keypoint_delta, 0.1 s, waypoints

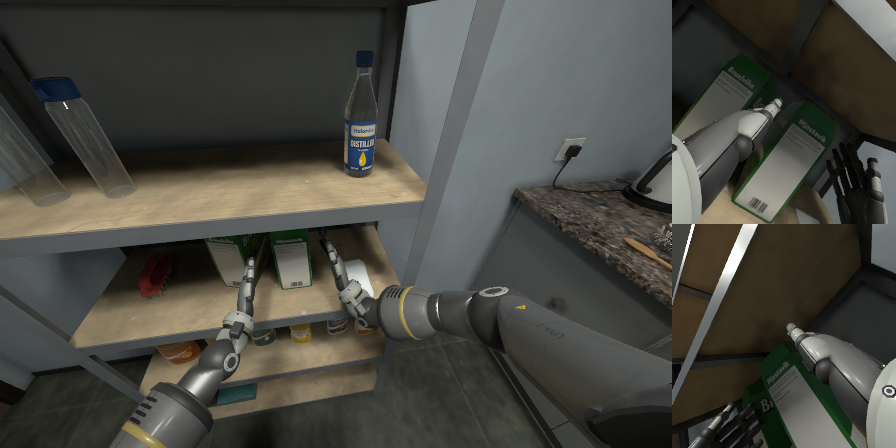R -68 446 415, -97 -26 2, 17 -58 79, 24, tips 46 87 63, 22 118 85, 4 129 85, -15 122 82, -33 102 73. L -146 467 389, 77 2 64, 61 26 -75, 24, tips 47 -87 63, 22 -118 85, 3 -129 85, -15 -122 82, -33 -101 74. Camera 1414, 0 62 78, 100 0 0

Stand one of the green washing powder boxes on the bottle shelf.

R494510534496517501494523516t500500500i500503496m500500500r500499500l500502498 L500520552513482477513476487t500500500i500497496m500500500r500500500l501499498
